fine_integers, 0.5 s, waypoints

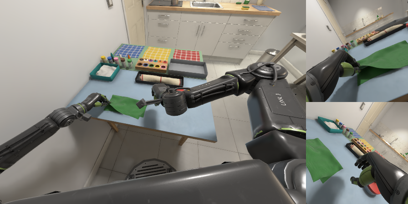R 425 -68 109, 26 9 -96, 96 2 27, 39, tips 15 20 124, 21 74 126, 4 73 125, -12 74 121, -28 76 109. L 499 209 28, 33 -40 -85, -84 29 -46, 0, tips 15 -44 125, 22 -51 126, 6 -48 125, -13 -46 122, -28 -49 109. Base. Camera 96 -10 517, 60 -9 -79, -14 -99 0
42542,-6817,10903,20819,21447,3795,3855,1489,1985,12442,2073,7373,12570,404,7307,12541,-1243,7354,12141,-2778,7623,10916,49911,20876,2830,-16386,24758,-8326,0,1473,-4400,12512,2175,-5116,12594,565,-4783,12520,-1291,-4646,12173,-2762,-4860,10906,0,0,0

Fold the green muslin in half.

43721,-10831,15570,19290,24217,1275,3900,1475,1917,12467,2056,7399,12558,384,7311,12516,-1240,7359,12137,-2760,7548,10947,49925,20868,2831,-16375,24756,-8330,0,2091,-8527,10197,1800,-2654,11336,482,-3659,11881,-1291,-4639,12173,-2753,-4856,10906,11,-3,0
